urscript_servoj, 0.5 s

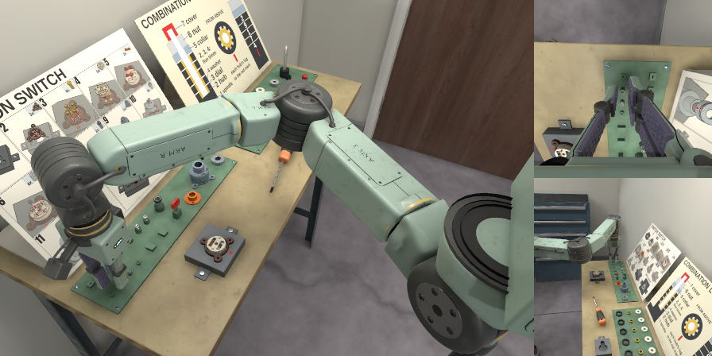R joints 37 95 -83 100 -84 96 -28, 726 117 862, 1 0 -100, 100 3 1, 15. Torso joints 611. Base. Camera 359 332 1457, 28 -65 -71, -90 -43 4
servoj([0.6448, 1.6618, -1.4478, 1.7403, -1.4652, 1.6721, -0.4955])
rq_move(223)
set_torso([0.611])
set_base([0.000, 0.000, 0.0000])

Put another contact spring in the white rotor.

servoj([0.6481, 1.6492, -1.4633, 1.7493, -1.4795, 1.6582, -0.4914])
set_base([0.000, 0.000, 0.0005])
